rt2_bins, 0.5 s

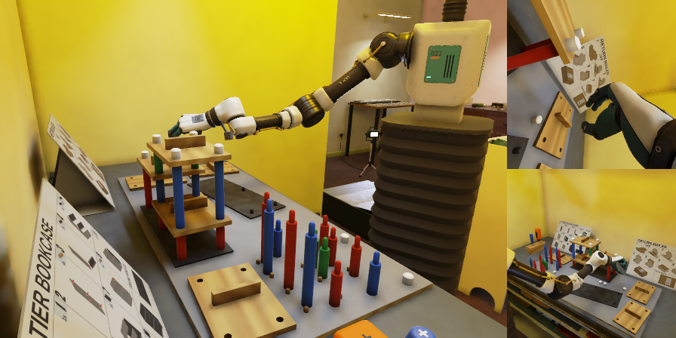R 470 -731 181, -5 -66 -75, 86 -41 31, 30, tips 15 24 124, 24 69 125, 6 69 125, -10 41 66, -21 39 60. Base. Camera 1281 143 450, -79 -54 -30, -57 82 1

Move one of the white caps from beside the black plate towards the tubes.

0 120 143 95 226 98 42 175 128 128 128 128 128 128 128 128 128 128 128 128 128 128 128 128 128 128
